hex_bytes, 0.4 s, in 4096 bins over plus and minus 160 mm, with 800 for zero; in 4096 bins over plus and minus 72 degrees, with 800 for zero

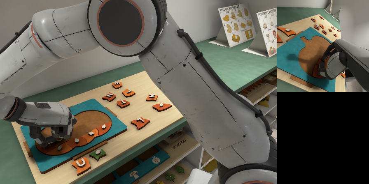R -279 483 520, 2 100 7, 78 -6 62, 5, tips 25 48 155, 26 84 157, 9 64 89, -15 60 79, -31 59 72. Base. Camera 1313, -1 50 86, 100 3 0

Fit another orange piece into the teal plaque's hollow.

7FA7F281F800800800FFF800800800800800800800800800800800800800800800800800800
